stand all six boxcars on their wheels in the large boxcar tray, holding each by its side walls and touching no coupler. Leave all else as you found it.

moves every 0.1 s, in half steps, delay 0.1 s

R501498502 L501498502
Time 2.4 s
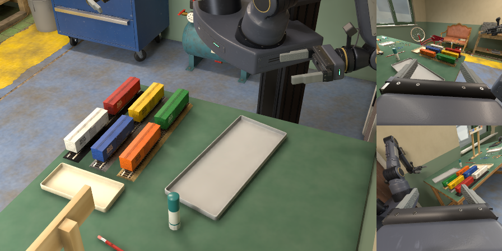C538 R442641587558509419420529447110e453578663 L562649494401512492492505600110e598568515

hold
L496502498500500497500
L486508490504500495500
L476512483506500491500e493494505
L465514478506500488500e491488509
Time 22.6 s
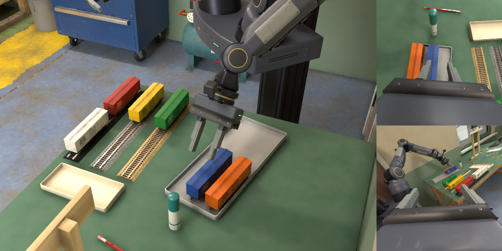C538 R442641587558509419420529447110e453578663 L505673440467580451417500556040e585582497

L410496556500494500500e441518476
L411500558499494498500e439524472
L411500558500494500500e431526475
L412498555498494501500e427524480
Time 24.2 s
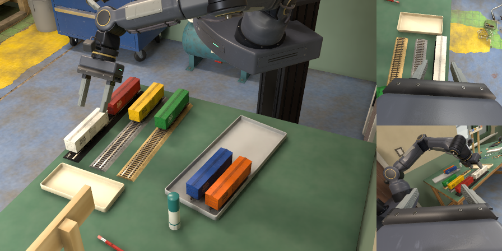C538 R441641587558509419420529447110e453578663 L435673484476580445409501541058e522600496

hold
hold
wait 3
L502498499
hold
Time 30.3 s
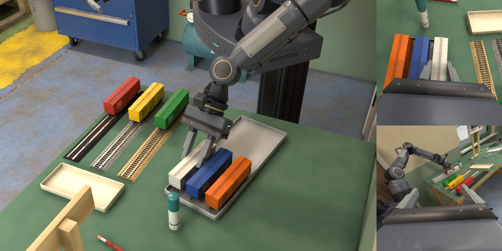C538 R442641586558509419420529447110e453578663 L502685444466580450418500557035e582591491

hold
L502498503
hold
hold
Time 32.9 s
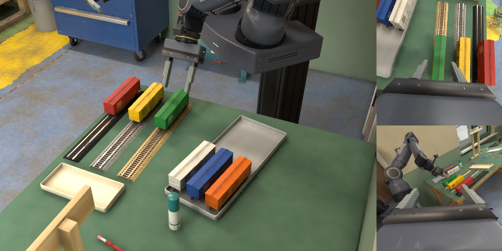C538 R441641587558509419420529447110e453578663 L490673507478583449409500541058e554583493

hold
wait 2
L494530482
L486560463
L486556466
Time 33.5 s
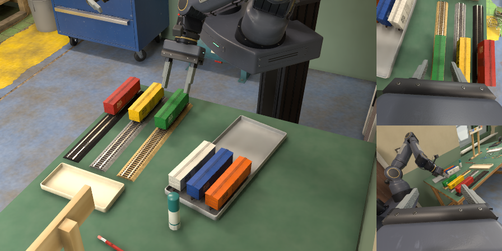C538 R442641587557509419420529447110e453578663 L489678505478583450409500541058e552588491

L493532480500500500474
L500514493
hold
L500500500
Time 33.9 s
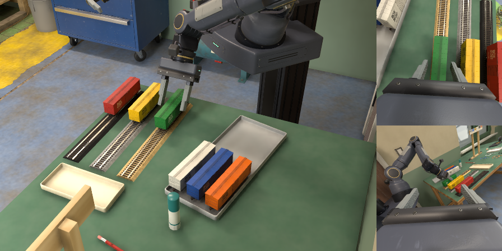C538 R442641587558509419420529447110e453578663 L487684500478584450409501541055e551592489

hold
hold
hold
L501500502500500500496
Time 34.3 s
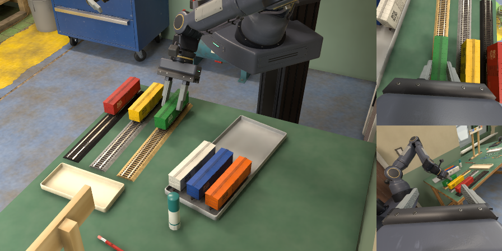C538 R442641587558509419420529447110e453578663 L487684500478584450409501541035e551592489

hold
hold
L501472502
L504446499e527458518
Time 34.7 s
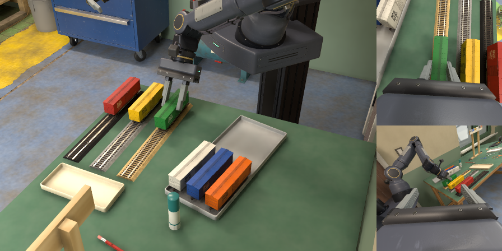C538 R442641587558509419420529447110e453578663 L487684500478584450409501541035e551592489

L520430491e553440526
L543436477500504500500e577434536
L568454461500506500500
L586480451500508500500
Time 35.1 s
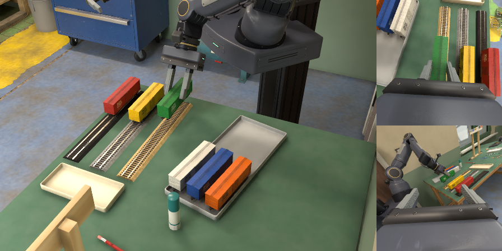C538 R441641587558509419420529447110e453578663 L492672498477584450409500542035e562580495

L595494447500508500500
L598498445500508500500
L597500446498508501500e564450577
L595500447498508501500e545458574
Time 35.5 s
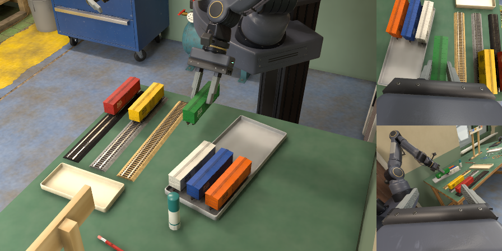C538 R442641587558509419420529447110e453578663 L511670487474584452412500547035e582567509

L599500447500508500500e527460569
L599500447499508498500e513466557
L598500445499508498500e507478541
L595500447500506500500
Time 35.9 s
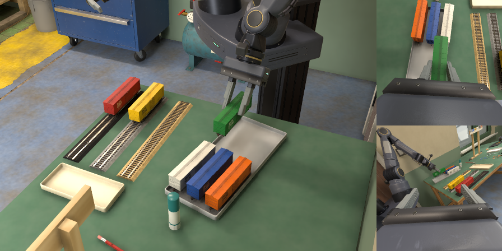C538 R442641587558509419420529447110e453578663 L530670475471584453415500553035e589558523

L576500458500504500500
L554500472500504500500
L526498489
L510496497
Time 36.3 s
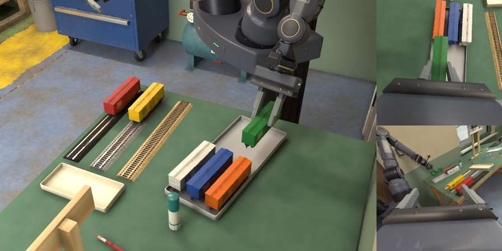C538 R442641587558509419420529447110e453578663 L546671465469584455418500557035e590556527

hold
hold
hold
L501536502
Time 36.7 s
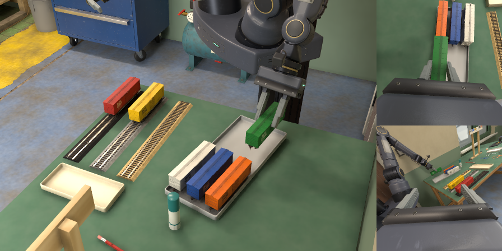C538 R442641587558509419420529447110e453578663 L547671465469584455418500557035e589556527

L502568499
L502568499
L501548502
L500528503
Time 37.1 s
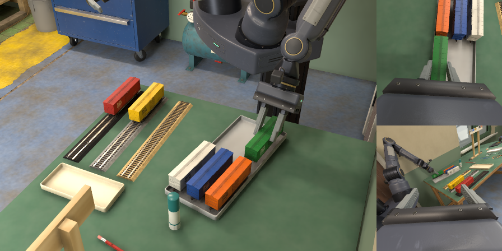C538 R442641586558509419420529447110e453578663 L548684464469584455418500557035e606573516

L501514502500502500510
L501502502500500500505
L502500503500500500500
hold
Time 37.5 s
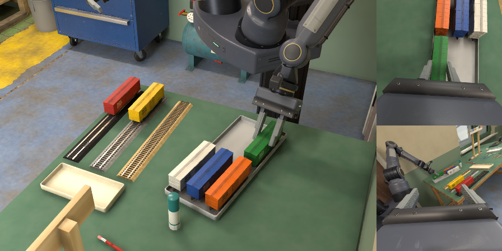C538 R442641587558509419420529447110e453578663 L547686465469584455418500557040e608575515

hold
hold
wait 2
L501468502
L498438504
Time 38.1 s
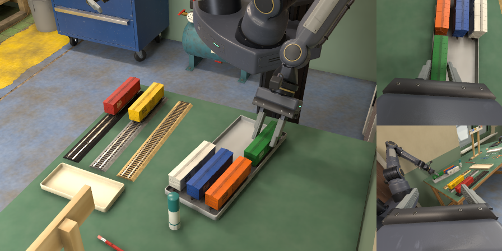C538 R442641587558509419420529447110e453578663 L547686465469584455418500557040e608575515

L477432516500498500500
L454450532500496500518
L432472546500496500500
L419490555500494500500
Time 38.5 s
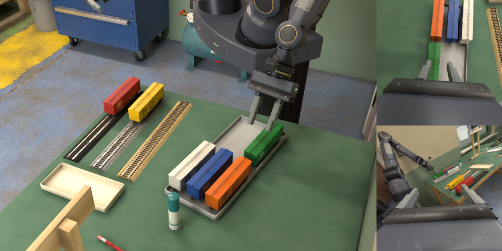C538 R441641587558509419420529447110e453578663 L541673469470584454417501556040e594560523

L414498559500494500500
L412498560498494501500
L412500560498494501500
L412500560501494502500
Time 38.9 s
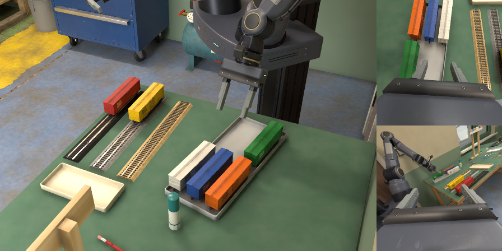C538 R442641587557509419420529447110e453578663 L525673480472584453415501552058e592565516

L414500559500494500500e439556421
L414500559500494500500e421558423
L412500560500494500500e404556433
L412500560500494500500e390552448
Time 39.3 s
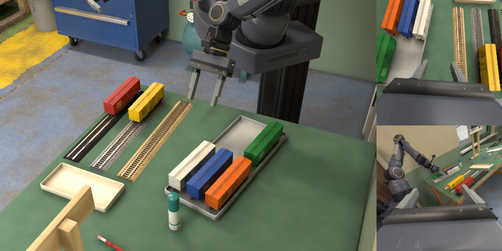C538 R442641587557509419420529447110e453578663 L506673492474584452412500548058e579576499

L411500561500494500500e379552461
L411498561500494500500
L412498560500494500500
L414500559500494500500
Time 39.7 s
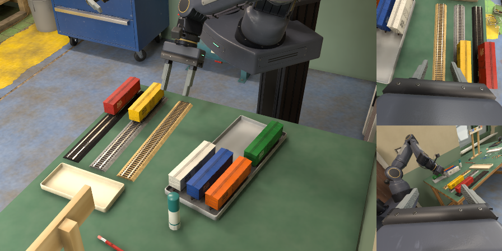C538 R441641587557509419420529447110e453578663 L487673505476584451410501544058e555586491

L433500547
L454498532501498502500e443524509
L478498518
hold
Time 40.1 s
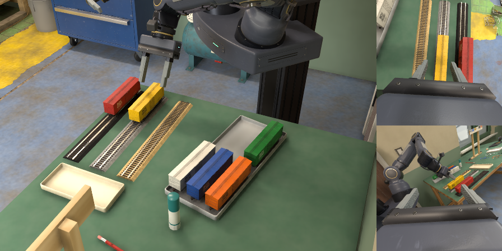C538 R441641587557509419420529447110e453578663 L473673515478584450409501541058e535592493

hold
hold
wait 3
L502500499
hold
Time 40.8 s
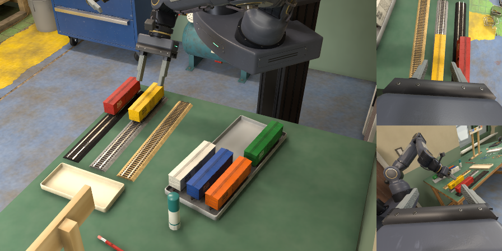C538 R441641587558509419420529447110e453578663 L471673516478584450409500541058e534593493

hold
L503498500
hold
L500504497
L494530482
L488556466
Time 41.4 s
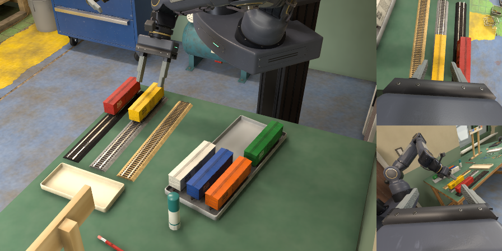C538 R442641587558509419420529447110e453578663 L471676514478584450409500541058e534594493

L488552466
L492532479498500501474
L497512492
L499504498
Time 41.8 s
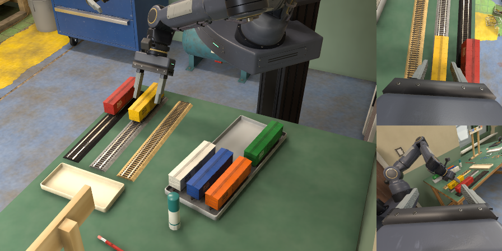C538 R441641587557509419420529447110e453578663 L469684509478584450409500541058e533600491

L501500502
hold
hold
hold
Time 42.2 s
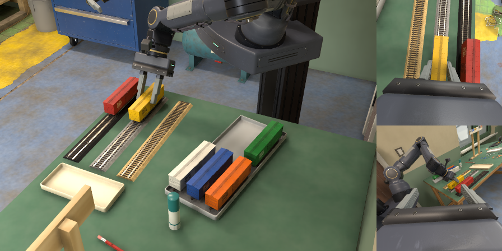C538 R441641587558509419420529447110e453578663 L469685509478583450409500541035e533600491

L503498500500500500496
hold
hold
L501472502e510488500
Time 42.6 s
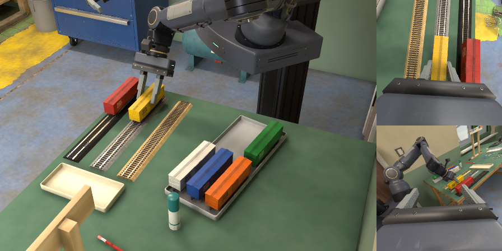C538 R441641587558509419420529447110e453578663 L469685509478583450409500541035e533600491

L504444499e522468504
L520432491500502500500e542452504
L539438479500504500500e564446504
R503500500 L566456465500506500500e591448504
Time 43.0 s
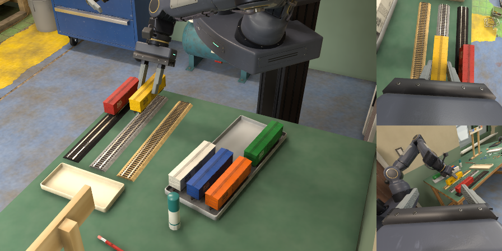C538 R441641587558509419420529447110e453578663 L473672507477584450409500542035e542591492

L585478457500506500500e608456504
L592492454500506500500
L596498449500506500500
L595500450500508500500
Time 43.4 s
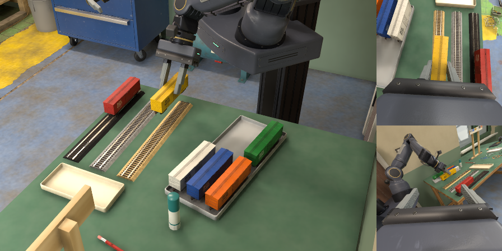C538 R442641587558509419420529447110e453578663 L489670498475584452411500546035e560583493

L594500453499508498500e604458546
L596500452499506498500
L594500453500506500500
L596500452498506501500
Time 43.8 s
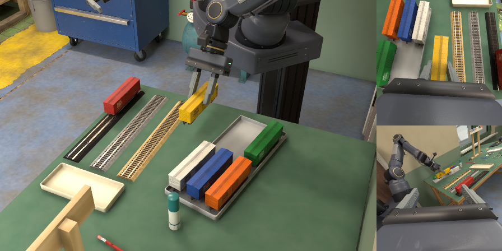C538 R442641587558509419420529447110e453578663 L511670486472584453414500551035e587571507

L596500452498506501500
L596500452500508500500
L592500454499506498500e520466559
L574500462499504498500
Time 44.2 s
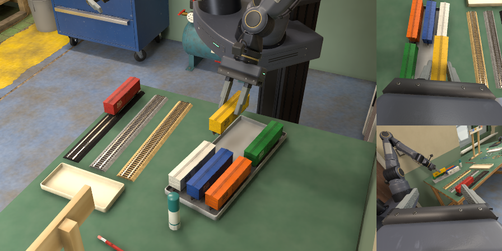C538 R442641587558509419420529447110e453578663 L528671476470584454417500555035e593563519

L551500476500504500500
L528498488
L510498497
hold
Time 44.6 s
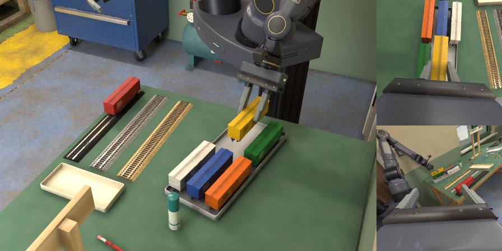C538 R442641587558509419420529447110e453578663 L537671472469584455418500557035e594559525

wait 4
L500498503
hold
hold
hold
L501532502
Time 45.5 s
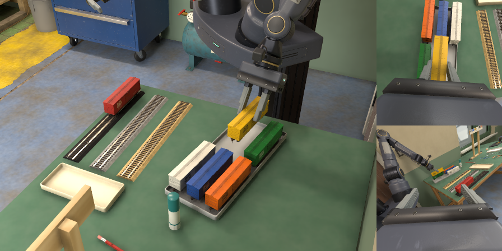C538 R442641587558509419420529447110e453578663 L537671472469584455418500557035e594560525

L501564502
L501568502
L500550503
L500528503
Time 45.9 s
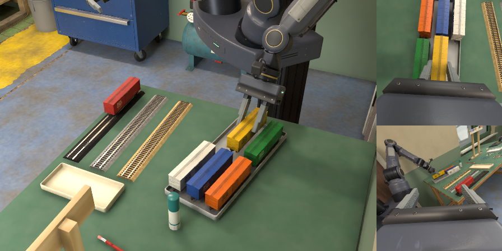C538 R442641586558509419420529447110e453578663 L537682472469584455418500557035e606575514

L501512502500500500510
L504502502500500500505
hold
hold
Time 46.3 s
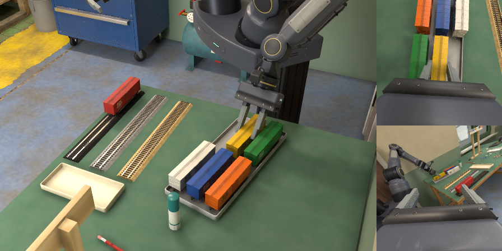C538 R442641587558509419420529447110e453578663 L537686472469584455418500557035e609581511

hold
hold
hold
hold
L501466502
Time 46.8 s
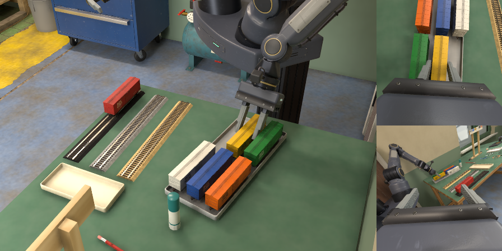C538 R442641587558509419420529447110e453578663 L537686472469584455418500557040e609581511

L497436502
L477434516500498500500e447420543
L455448530500496500518
L434472542500496500500
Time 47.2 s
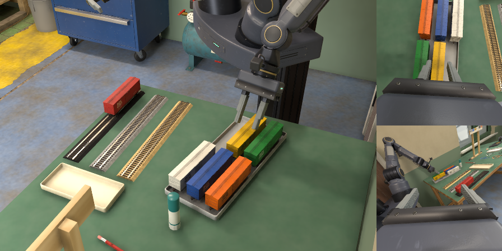C538 R442641587558509419420529447110e453578663 L534675474469584455417500556040e599566519

L418486551498496501500
L412496555501494502500
L413500554500494500500
L413500554500494500500e433556420
